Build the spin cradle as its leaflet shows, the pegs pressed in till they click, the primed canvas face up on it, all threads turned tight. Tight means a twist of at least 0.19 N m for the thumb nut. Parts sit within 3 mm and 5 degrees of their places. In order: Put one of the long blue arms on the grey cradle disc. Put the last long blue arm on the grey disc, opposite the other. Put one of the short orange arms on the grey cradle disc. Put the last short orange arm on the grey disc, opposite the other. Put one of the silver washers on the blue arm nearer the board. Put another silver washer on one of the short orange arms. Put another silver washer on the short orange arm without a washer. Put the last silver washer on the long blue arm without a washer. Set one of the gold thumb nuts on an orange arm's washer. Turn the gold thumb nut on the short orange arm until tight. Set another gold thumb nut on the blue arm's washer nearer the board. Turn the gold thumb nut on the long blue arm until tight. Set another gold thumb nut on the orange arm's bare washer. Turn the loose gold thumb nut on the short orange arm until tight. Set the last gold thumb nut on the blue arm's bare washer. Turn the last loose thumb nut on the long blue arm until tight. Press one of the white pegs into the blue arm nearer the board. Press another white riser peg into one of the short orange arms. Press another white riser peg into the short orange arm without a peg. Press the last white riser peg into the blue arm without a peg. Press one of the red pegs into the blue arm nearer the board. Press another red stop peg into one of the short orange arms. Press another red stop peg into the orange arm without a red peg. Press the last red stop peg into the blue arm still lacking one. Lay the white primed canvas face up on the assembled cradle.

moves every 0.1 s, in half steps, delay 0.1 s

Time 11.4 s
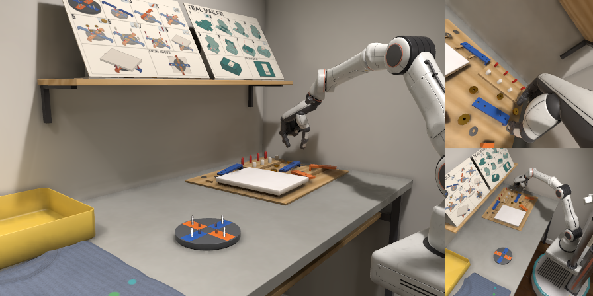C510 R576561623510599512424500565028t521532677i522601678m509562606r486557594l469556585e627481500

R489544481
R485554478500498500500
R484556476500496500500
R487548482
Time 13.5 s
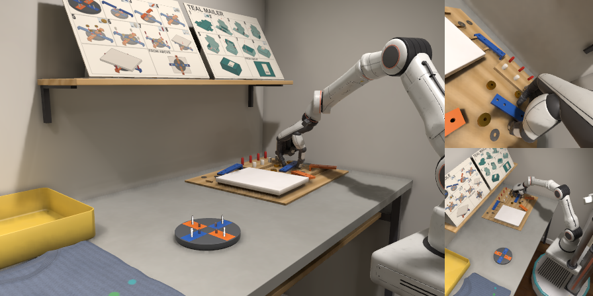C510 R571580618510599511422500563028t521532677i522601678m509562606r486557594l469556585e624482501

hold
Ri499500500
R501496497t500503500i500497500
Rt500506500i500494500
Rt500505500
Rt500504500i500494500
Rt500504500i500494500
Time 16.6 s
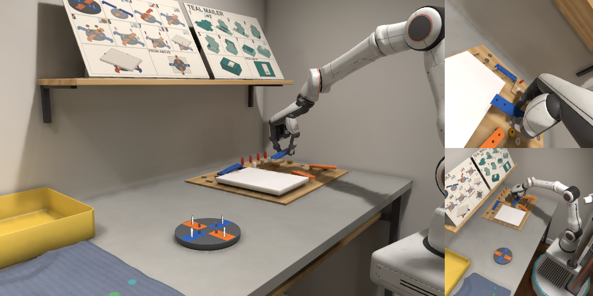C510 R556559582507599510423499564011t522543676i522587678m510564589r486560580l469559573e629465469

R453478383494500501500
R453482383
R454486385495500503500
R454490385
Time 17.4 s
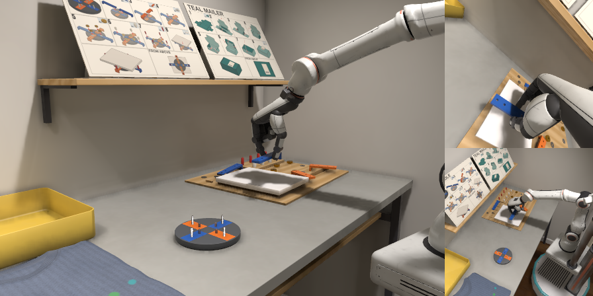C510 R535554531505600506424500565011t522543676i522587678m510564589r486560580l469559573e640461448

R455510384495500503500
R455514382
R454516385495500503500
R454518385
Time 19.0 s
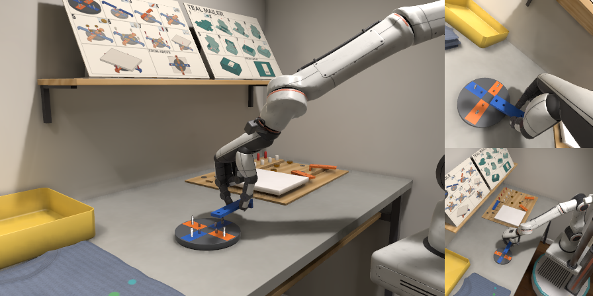C510 R509571467502600499425502566011t522543676i522587678m510564589r486560580l469559573e630462447

hold
R502498504
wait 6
R502502504499500503500
R501504506496500506500
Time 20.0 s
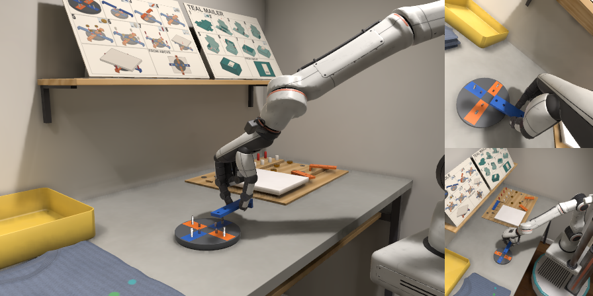C510 R509571467501600499425502566011t522543676i522587678m510564589r486560580l469559573e630462447

R499506507497500508500
R499506507497500508500
R499506507496500506500
R499504507496500506500
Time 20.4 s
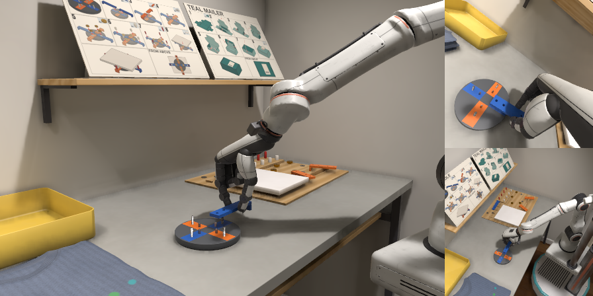C510 R508573469497600497425499566011t522543676i522587678m510564589r486560580l469559573e630462447

R501504506
R502504504501500502500
R502504504
R502504504
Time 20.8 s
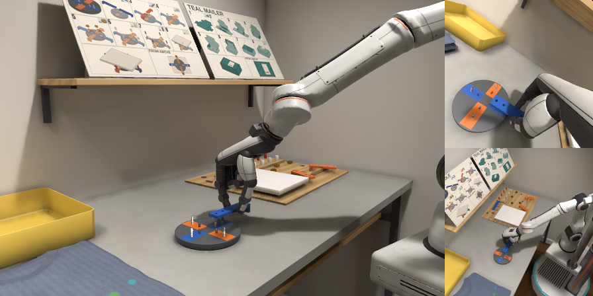C510 R507574470494600496425498566011t522543676i522587678m510564589r486560580l469559573e630462448

R501504502
R500506500
hold
R503500501
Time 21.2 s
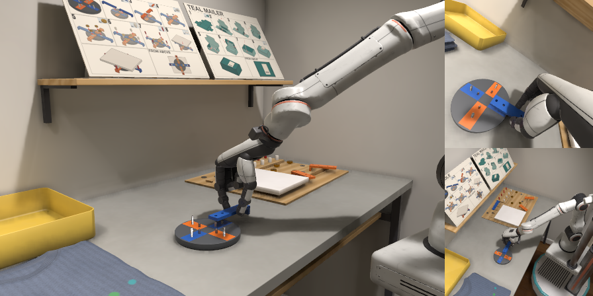C510 R507576470494600496425498566011t522543676i522587678m510564589r486560580l469559573e629462448

hold
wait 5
R500500500
R501504502
R503508501
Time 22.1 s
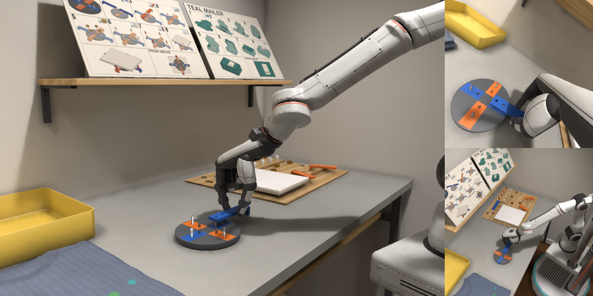C510 R507576470494600496425498566011t522543676i522587678m510564589r486560580l469559573e629462448

R503508501
R502508499501502502500
R502508499
R502508499
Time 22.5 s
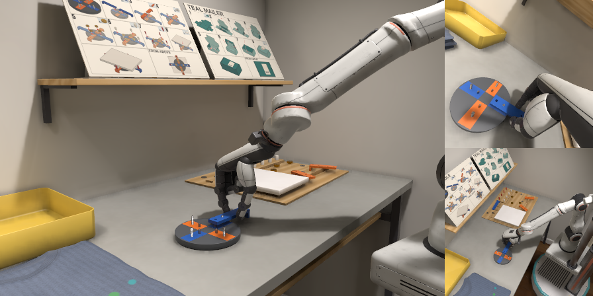C510 R507579470493600497425497566011t522543676i522587678m510564589r486560580l469559573e628462448

R501508502
R503508501
R503510501
R503508501501500502500
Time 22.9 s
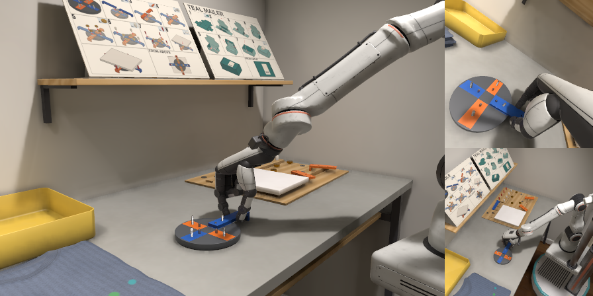C510 R507580470493600497425497566011t521543676i522587678m510564589r486560580l469559573e627462448

R503498501500500500500
hold
hold
hold
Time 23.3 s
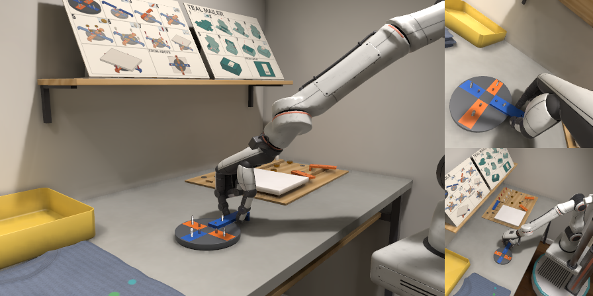C510 R507580470493600497425497566011t522543676i522587678m510564589r486560580l469559573e627462448

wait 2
Rt504537486i506465485r499501499
Rt502516496i503485496r500501500
Rt500499500i499500500r500499500
Rt499499500i496501500r500499500
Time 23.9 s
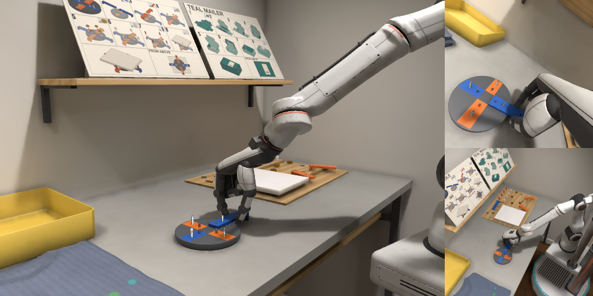C510 R507580471493600497425497567012t523543676i527588678m509564589r486561580l469559572e627462448

R502500499t499498500i498501500
Ri498501499
Rt500499500
Rt500494499i499507499m500498504r500499502l501498503
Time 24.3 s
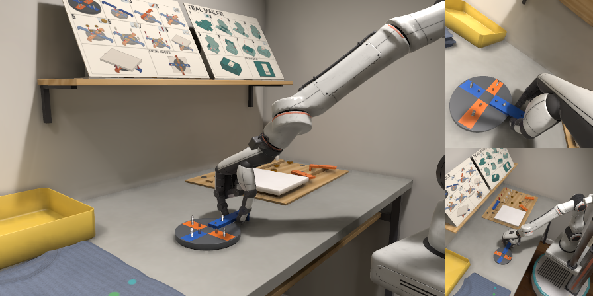C510 R507580470493600497425497566016t521540677i522590678m510564589r486560580l469559573e627462448

R503496501t500493500i499509500m500499505r500499505l501496504
R503484501i500507500m499498510r500499505l501498507
R502472499m499500507r500499509l500499505
R500466500m500501506
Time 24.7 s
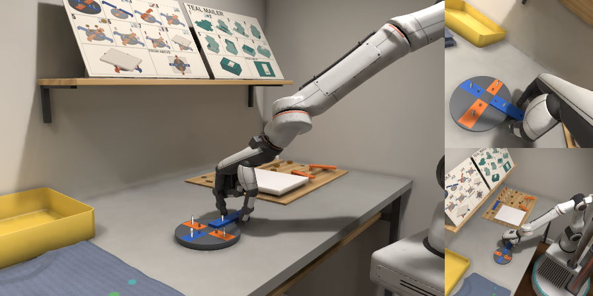C510 R507579470493600497425497566026t521534676i521599678m509562595r486558585l470556577e628462448

R500468500m500500503r500499506l500500502
R501476502t500501500m500500503l501500502
Rm500500503r500500502l501500502
Rm500500503l501500503
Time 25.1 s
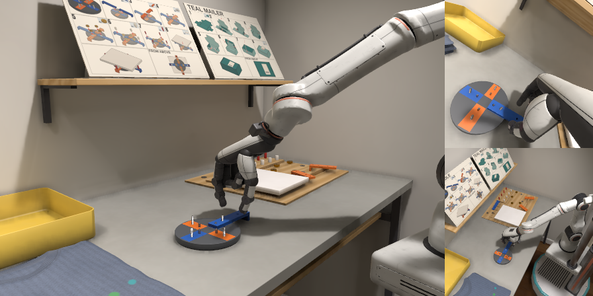C510 R507572470493600497425497566026t521534676i522600678m509562602r486557593l470556582e631462448

Rm500500503
R503498501t500498500i500501500
R503486501502500504500
R504472503504500505500
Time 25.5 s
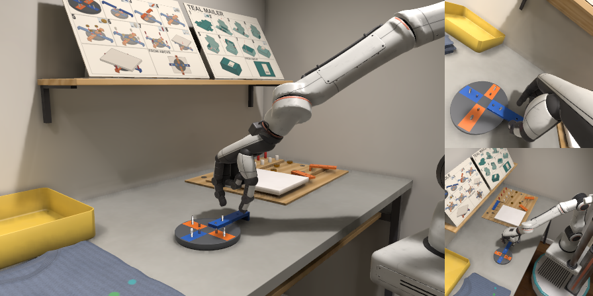C510 R507572470493600497425497566027t521533676i522600678m509562605r486557594l470556584e632462447

R503454516510500506500
R504440536516500510500
R504444569520500508500
R503462598522500505500
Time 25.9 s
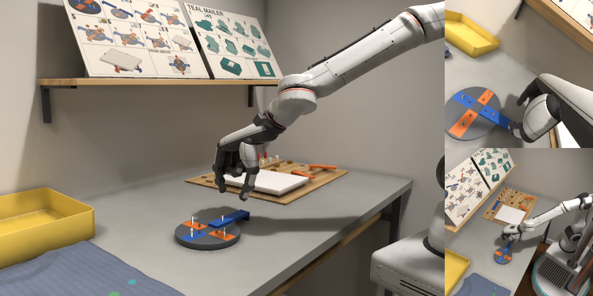C510 R507562477487599506426486565028t521532676i522601678m509562605r486557594l470556584e639461447

R502470615523500502500
R502472616523500502500
R503472618523500502500
R503476618523502502500
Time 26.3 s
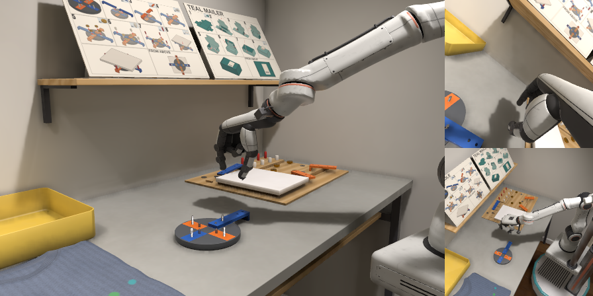C510 R508556499486597520426476562028t521532676i522601678m509562605r486557594l470556584e638461448

R502480621522502500500
R502486621521502497500
R501488623517502494500
R501494622515502490500
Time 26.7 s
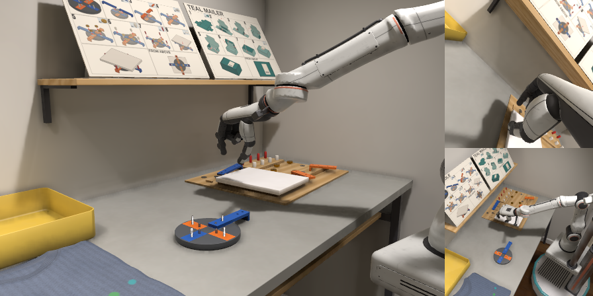C510 R508551526487593535425468558028t521532676i522601678m509562605r486557594l470556584e632462451

R500500624515502489500
R500506624511502486500
R501512626507504483500
R497516623507504481500
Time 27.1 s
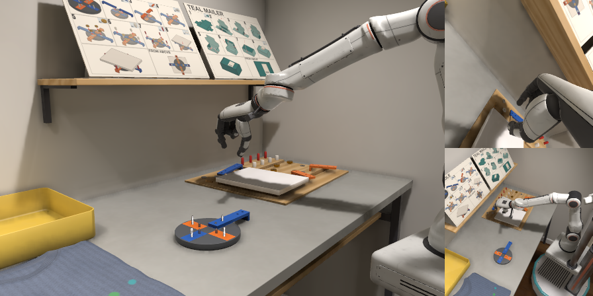C510 R508552554496591542423471557028t521532676i522601678m509562605r486557594l470556584e621465460

R497520623505504478500
R497522623504504476500
R497524623504504476500
R497526623505504478500
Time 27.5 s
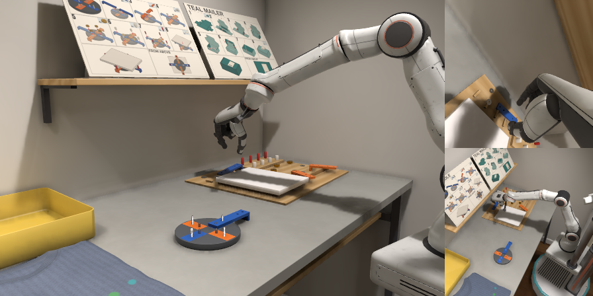C510 R509557584516589544420485559028t521532676i522601678m509562605r486557594l470556584e603477479

R501536604502504481500
R507544579501504484500
R509542551499502489500
R508534527499500494500
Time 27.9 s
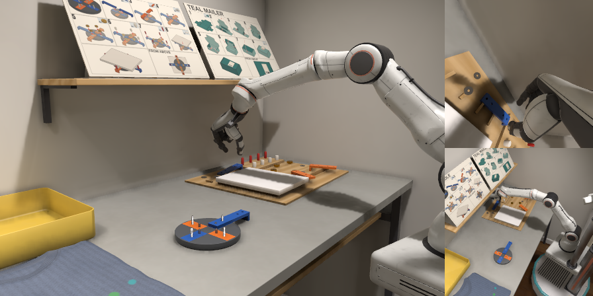C510 R510565605530586542421498562028t521532676i522601678m509562605r486557594l470556584e594491492

R505520511501500497500
hold
hold
R502498499500500500500
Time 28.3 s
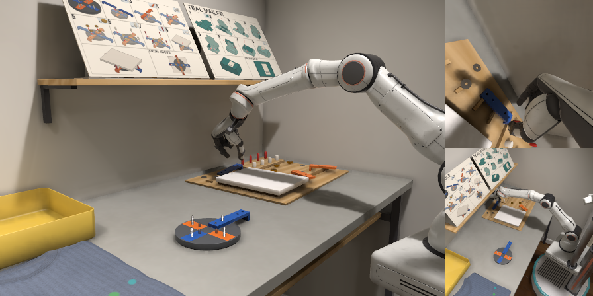C510 R511569607532585541421500562028t521532676i522601678m509562605r486557594l470556584e593492493

hold
hold
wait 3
R503496496
hold
